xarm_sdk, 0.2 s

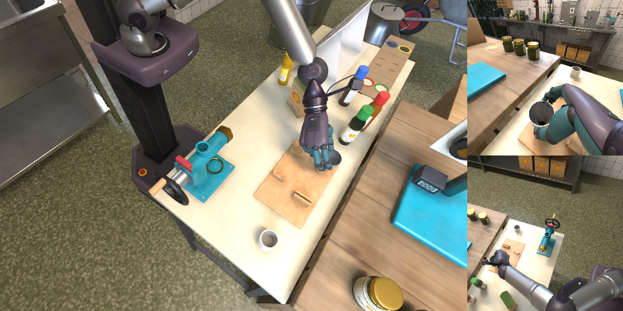R 725 2 83, 55 10 -83, 18 -98 0, 51, tips 15 15 124, 24 81 125, 6 80 125, -10 40 60, -21 40 54. Base. Camera 677 -454 649, -26 46 -85, 83 55 4
arm.set_servo_cartesian([725.5, 2.3, 83.3, -179.8, -33.9, 10.2])
arm.set_gripper_position(449)
arm.move_thumb(14.9, 14.8, 124.1)
arm.move_index(23.6, 80.7, 125.2)
arm.move_middle(6.3, 80.4, 125.0)
arm.move_ring(-9.6, 40.0, 60.1)
arm.move_little(-21.2, 39.9, 54.3)
base.move(0.0, 0.0, 0.0)

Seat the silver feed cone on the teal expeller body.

arm.set_servo_cartesian([725.7, 3.1, 98.4, -179.8, -33.9, 10.2])
arm.set_gripper_position(318)
arm.move_thumb(15.4, 27.1, 122.4)
arm.move_index(22.7, 73.1, 124.5)
arm.move_middle(6.4, 74.7, 124.0)
arm.move_ring(-9.5, 41.0, 57.1)
arm.move_little(-21.2, 40.9, 52.3)
